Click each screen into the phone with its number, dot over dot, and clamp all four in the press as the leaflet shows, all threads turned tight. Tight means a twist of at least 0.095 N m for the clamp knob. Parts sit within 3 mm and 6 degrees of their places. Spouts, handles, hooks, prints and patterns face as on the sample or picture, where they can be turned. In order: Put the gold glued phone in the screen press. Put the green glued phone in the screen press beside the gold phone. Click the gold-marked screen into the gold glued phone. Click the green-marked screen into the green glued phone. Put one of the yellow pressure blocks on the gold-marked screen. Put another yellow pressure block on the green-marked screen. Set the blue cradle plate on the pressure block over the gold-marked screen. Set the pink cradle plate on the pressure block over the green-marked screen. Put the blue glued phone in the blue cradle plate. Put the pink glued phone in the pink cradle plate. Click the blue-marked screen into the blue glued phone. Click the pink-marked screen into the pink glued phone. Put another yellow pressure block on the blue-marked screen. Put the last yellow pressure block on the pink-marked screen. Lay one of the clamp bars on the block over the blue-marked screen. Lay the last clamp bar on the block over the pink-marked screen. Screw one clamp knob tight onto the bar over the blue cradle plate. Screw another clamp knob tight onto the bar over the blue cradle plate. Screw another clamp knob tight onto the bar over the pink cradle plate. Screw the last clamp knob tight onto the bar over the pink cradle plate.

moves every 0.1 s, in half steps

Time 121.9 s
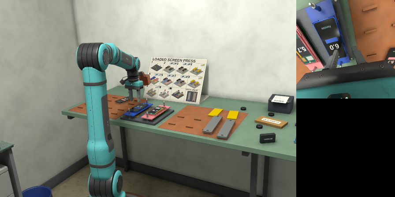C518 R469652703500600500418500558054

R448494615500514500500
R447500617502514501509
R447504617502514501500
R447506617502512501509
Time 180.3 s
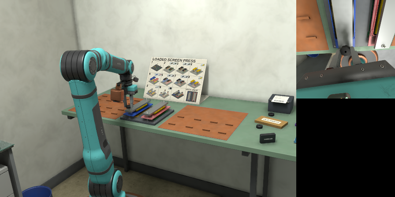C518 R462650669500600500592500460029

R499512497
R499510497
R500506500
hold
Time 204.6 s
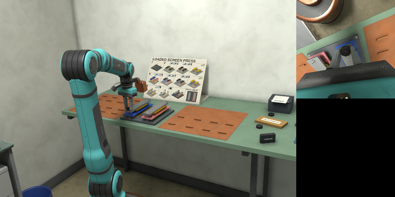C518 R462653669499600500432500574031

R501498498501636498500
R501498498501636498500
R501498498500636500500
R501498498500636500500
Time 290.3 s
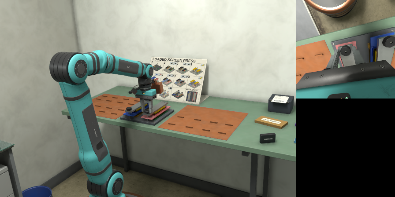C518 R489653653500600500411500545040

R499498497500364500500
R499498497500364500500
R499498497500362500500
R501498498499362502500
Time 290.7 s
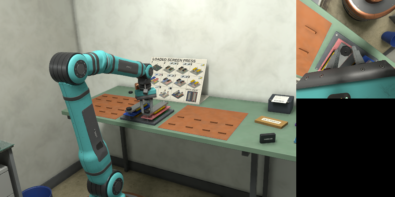C518 R489653653501600500407501464040

R501498498499364502500
R500498500499364502500
R498498499500364500500
R498498499500364500500
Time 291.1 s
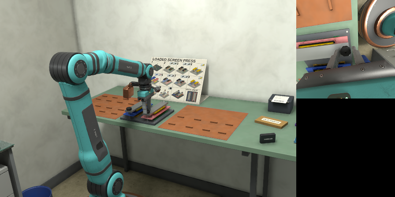C518 R489653653500600500464500407040

R499498497500364500500
R501498498500362500500
R501498498500362500500
R500498500500370500500
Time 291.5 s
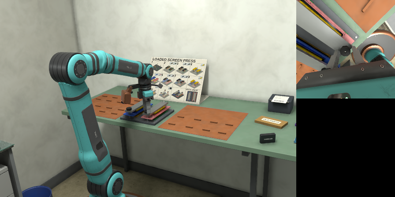C518 R489653653500600501546500411040

R498498499500410500500
hold
R499498497498488499500
R499498497498498499486
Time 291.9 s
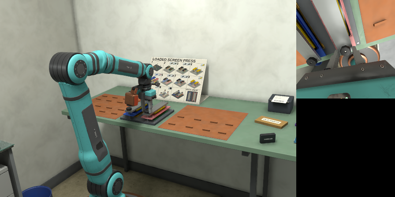C518 R489653653500600500577500436040

hold
hold
R501498498
R501498498500508500500
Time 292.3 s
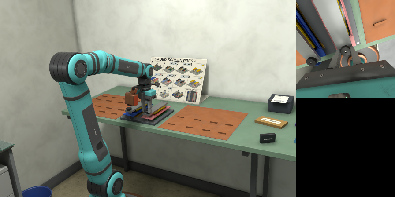C518 R489653653500600500577500436030

R501498498500548500494
R501498498500592500500
R501498498500624500500
R501498498501634498500
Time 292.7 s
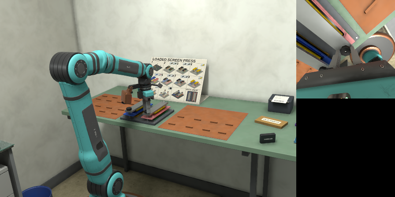C518 R489653653500600500533500406030

R501498498501636498500
R501498498501638498500
R501498498500638500500
R501498498502638501500
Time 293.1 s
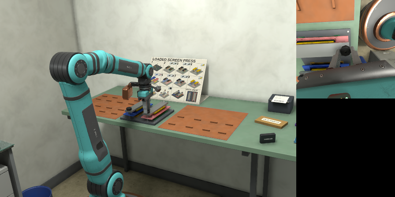C518 R489653653500600500453499412030

R501498498501638498500
R501498498501638498500
R501498498500638500500
R501498498501638498500
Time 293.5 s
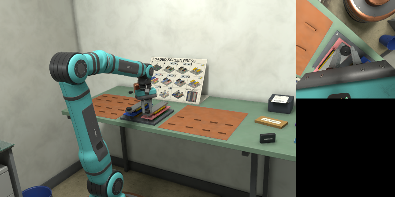C518 R489653653499600500403499477030

R501498498501636498500
R501498498501636498500
R501498498501636498500
R501498498500636500500
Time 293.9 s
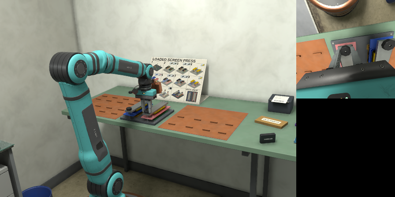C518 R489653653500600500417500556030

R501498498500636500500
R501498498498636499500
R501498498498636499500
R501498498498636499500
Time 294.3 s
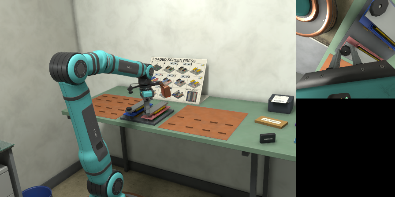C518 R489653653499600501486499599030

R501498498498636499500
R501498498498636499500
R501498498498636499500
R501498498498636499500
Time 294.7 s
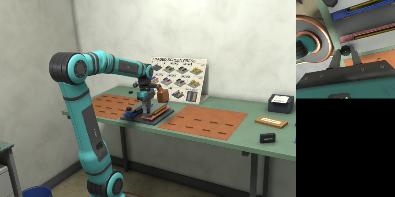C518 R489653653500600501564500577030

R501498498498636499500
R501498498500636500500
R501498498500638500500
R501498498500632500500
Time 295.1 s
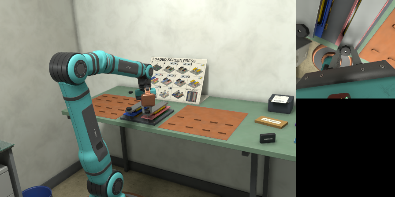C518 R489653653500600500600500504030

R501498498500606500500
R501498498500572500500
R501498498500536500500
hold
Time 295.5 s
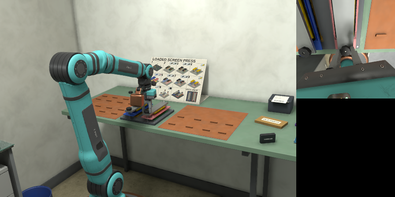C518 R489653653500600500593500463030

R501498498500504500500
hold
hold
R501498498500496500510
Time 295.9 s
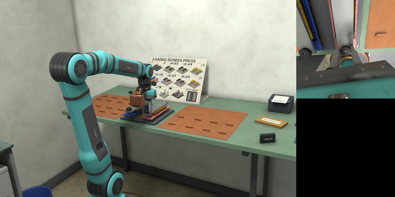C518 R489653653500600500592500462030

R501498498500486500509
R501498498500446500500
R499498497500404500500
R499498497500374500500
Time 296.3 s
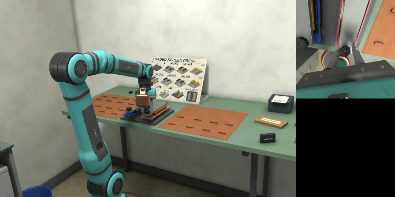C518 R489653653500600500600500498039

R499498497500366500500
R500498500500364500500
R500498500500364500500
R498498499500362500500
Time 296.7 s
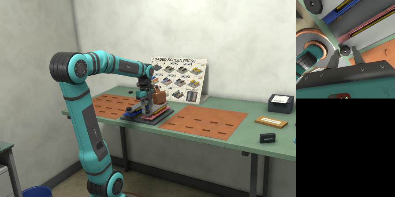C518 R489653653500600500569500572039

R499498497500370500500
R499498497500410500500
R501498498500454500500
hold
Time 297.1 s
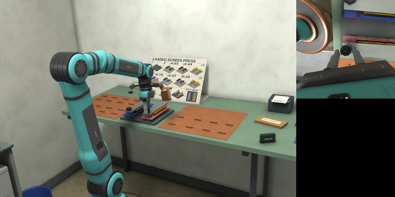C518 R489653653500600499525501597039

R499498497503498499486
hold
hold
hold
R499498497500508500500
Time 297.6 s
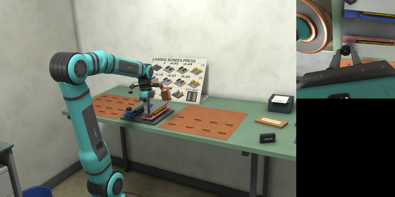C518 R489653653500600500525500597029

R499498497500536500495
R499498497500570500500
R499498497500594500500
R499498497500604500500
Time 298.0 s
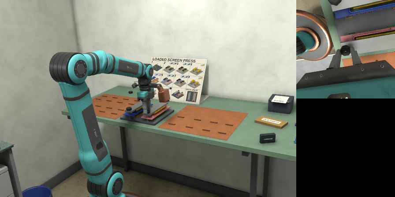C518 R489653653500600500556500583029

R498498499500604500500
R498498499500602500500
R500498500500584500500
R500498500500562500500
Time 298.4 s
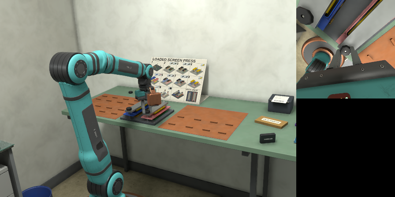C518 R489653653500600500593500536029

R500498500500534500500
hold
hold
hold
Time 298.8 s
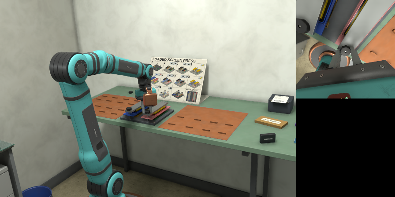C518 R489653653500600500597500524030

R501498498502504501512
hold
hold
hold
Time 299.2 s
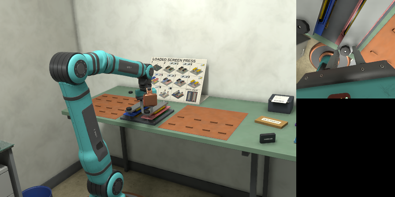C518 R489653653500600500598500522042

R499496497
R499486497
R499476497
R498470499
R498470499500494500500
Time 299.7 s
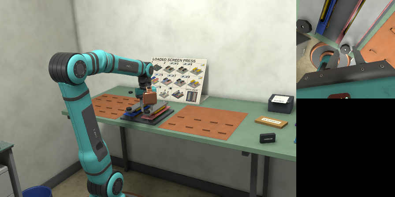C518 R489650653500600500598500522042

R498480499500460500500
R501488498500420500500
R501496498500392500500
R501498498500382500500
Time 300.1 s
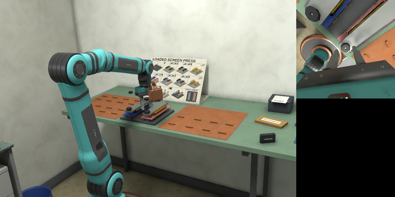C518 R489648653500600500582500557042

R498498499500382500500
R498498499501380498500
R499498497501382498500
R499496497502388501500
